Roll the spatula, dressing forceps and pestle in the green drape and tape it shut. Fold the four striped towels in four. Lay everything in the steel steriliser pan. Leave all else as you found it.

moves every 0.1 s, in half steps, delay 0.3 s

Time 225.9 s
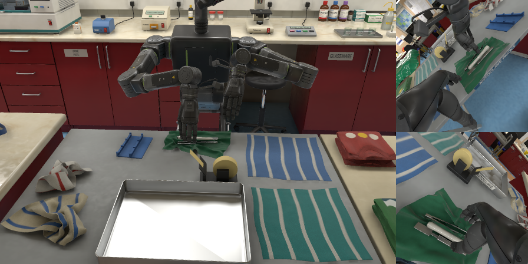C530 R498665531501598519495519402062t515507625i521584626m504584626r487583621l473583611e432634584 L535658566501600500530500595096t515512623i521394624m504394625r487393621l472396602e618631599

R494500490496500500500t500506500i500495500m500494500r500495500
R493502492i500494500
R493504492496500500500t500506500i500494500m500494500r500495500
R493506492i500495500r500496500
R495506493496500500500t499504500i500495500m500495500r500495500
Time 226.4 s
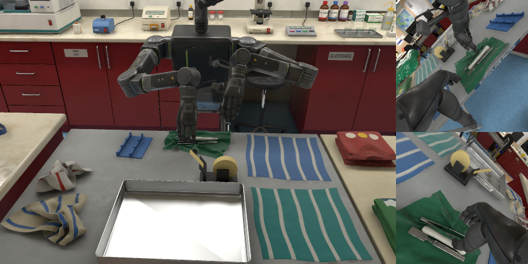C530 R497666528501599516495516401046t515514625i521577626m504575626r487576621l472590609e432634584 L535658566501600500530500595096t515512623i521394624m504394625r487393621l472396602e618631599

R495506493t499505500i500496500r500496500
R495506493497500501500t500505500i500495500m500495500r500495500
R495508493497500501500t500505500
R495508493496500500500t500505500
R496508495t500504499i500497499m500498499r500499500
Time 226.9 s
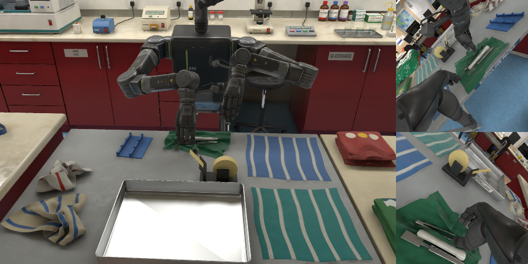C530 R496668526501599514495514401032t515521625i521568626m504568626r487569621l472590609e431635585 L535658566501600500530500595096t515512623i521394624m504394625r487393621l472396602e618631599

R497508498500500500500t501509498i500495499m500497499
R499510502t500502500i500500499m500501500l500490502
R499514502503500499500i500502500m500501500l500480501
R499516502503500499500
R498516503503500499500
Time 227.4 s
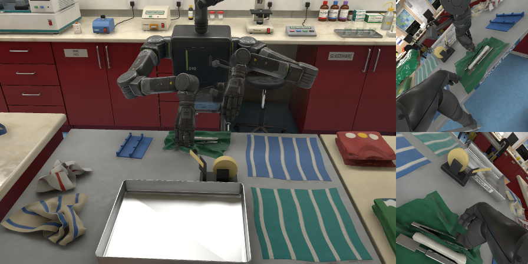C530 R495670524501599512495512401017t516530624i521562625m504563625r487566621l472590609e431636585 L535658566501600500530500595096t515512623i521394624m504394625r487393621l472396602e618631599

R498512503503500499500l500495499
R498508503
R499504502
hold
hold
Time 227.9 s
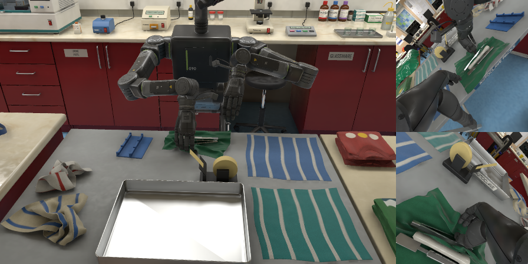C530 R495674524501599515495515401021t515529625i521565625m504565625r487566621l472569610e431638585 L535658566501600500530500595096t515512623i521394624m504394625r487393621l472396602e618631599

Ri500501501
Rt500498500i500503501m500502500r500502500l501502500
R498502499497500501500i500504501
R498504499496500502500t500496500i500507501m500504501r500504500l500504500
R497504498495500501500i501508501
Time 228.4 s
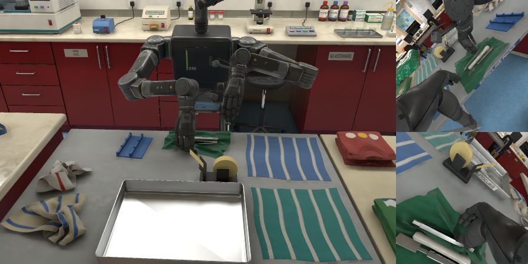C530 R495674524501599515495515401021t515529625i521564625m504565625r487566621l472567609e431639585 L535658566501600500530500595096t515512623i521394624m504394625r487393621l472396602e618631599

R498502496t500497500i501509501m500504500r500503500l500503500
R496504495497500501500t500496500i501510501m500506500r500503500l500503500
R496504495497500501500i500510501
R496504495t500495500i500512500m500505500r500504500l500504500
R495504497498500499500i500511500
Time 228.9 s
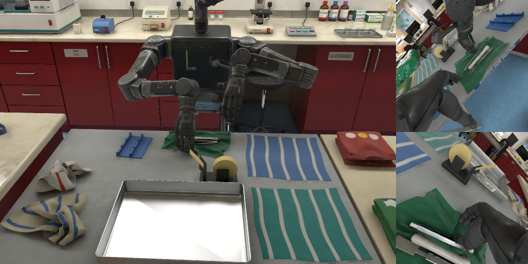C530 R495674523500599511495511401031t515524625i521569625m504570625r487571622l472573609e431639586 L535658566501600500530500595096t515512623i521394624m504394625r487393621l472396602e618631599

R497504498t500495500i500512500m500504500r500504500l500505500
R495504497497500501500t500496500i500510500r500503500l500504500
R496504495t500495500i500510500m500505500r500504500l500504500
R496504495t500494500i500509500m500505500r500504500l500504500
R498504496t500494500i501508500m500507500r500505500l500504500
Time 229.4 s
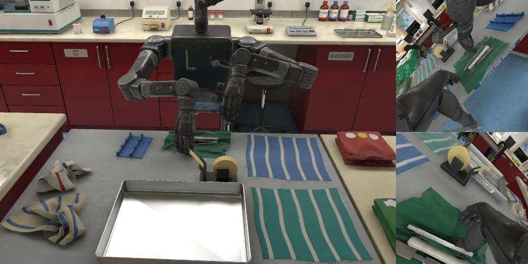C530 R495674522501600509495509400044t515519624i521579625m504576625r487576622l472578609e431639586 L535658566501600500530500595096t515512623i521394624m504394625r487393621l472396602e618631599

R498504496500500500500t500495500i501508500m500506500r500504500l500504500
R496504495t500495500i501507500m500506500r500504500l500504500
R496504495500500500500t500494500i501507500m500507501r500505500l500504500
R495504497t500494500l501501500
R497504498500502500500t500493500i500506500m499507501r500505500l501502500
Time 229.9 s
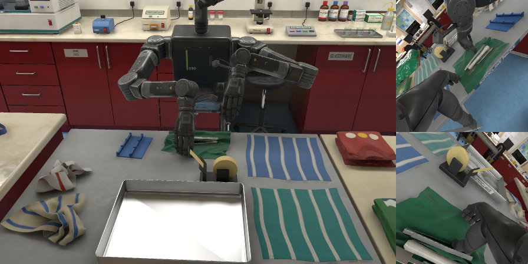C530 R495674520500600507496507400059t515512624i521588625m504584625r487582622l472585609e431639586 L535658566501600500530500595096t515512623i521394624m504394625r487393621l472396602e618631599

R496504495t500496500i500504500
R496504495500500500500t500497500i499500500m499509500r500505500l500504499
R496504495i500497500l500504499
Rt500497500i500499500m500509500r500504500l500505498
R498502496t500497500e501494498
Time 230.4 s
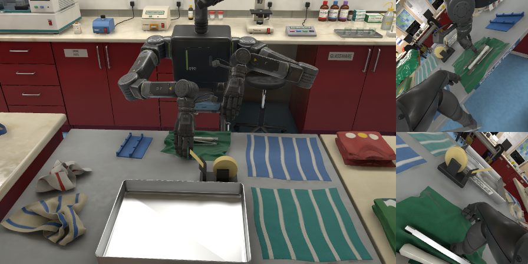C530 R494674518500600506495506400074t515504625i521595625m504590625r487589622l473589609e431639586 L535658566501600500530500595096t515512623i521394624m504394625r487393621l472396602e618631599

R496502495500500500500t500495500i500503501m501509501r500504500l499505498
R496502495
R495504497t500496500i500503500m501507500r500504500l499505498
R496504495t500497500m500505500l500504498
Rm500503500
